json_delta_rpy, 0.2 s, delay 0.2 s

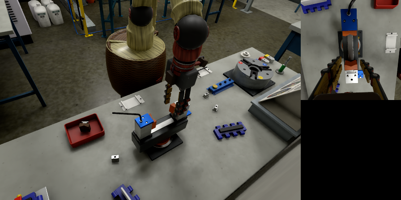R 501 -360 202, 0 0 -100, -95 32 0, 56. Camera 684 -769 692, -39 56 -73, 78 63 7

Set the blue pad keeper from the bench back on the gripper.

{"arm": {"position": {"x": -1.4, "y": 49.8, "z": -2.8}}}
